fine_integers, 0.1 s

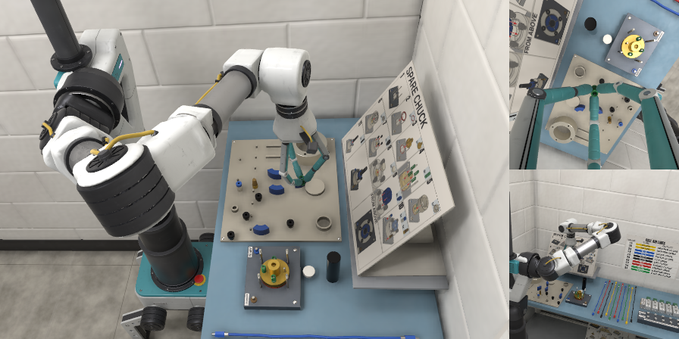R 470 -170 257, 7 -2 -100, -99 9 -7, 8, tips 0 -10 199, 9 5 199, -9 5 200. Base. Camera 476 -830 1073, -10 64 -76, 99 5 -9
47018,-16985,25668,-20854,22901,-924,816,0,-995,19923,938,549,19943,-917,534,19976,0,0,0

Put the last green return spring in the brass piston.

44681,-22648,23087,-21293,22583,-949,0,0,-455,19748,178,87,19645,-98,72,19660,-5,-4,0
